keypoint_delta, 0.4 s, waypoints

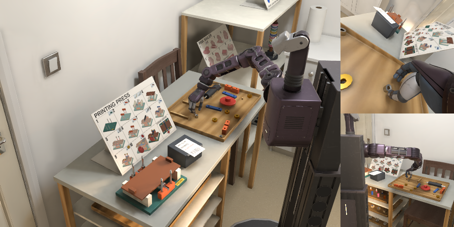R 141 1103 1707, 0 100 0, -74 0 -67, 29, tips 13 18 104, 20 60 105, 6 60 105, -9 33 55, -18 33 50. Base. Camera 1153, 0 55 84, 100 0 0

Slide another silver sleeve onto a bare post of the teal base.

R500525501504500502498500496t500500500i500500500m500500500r500500500l500500500 B500500500
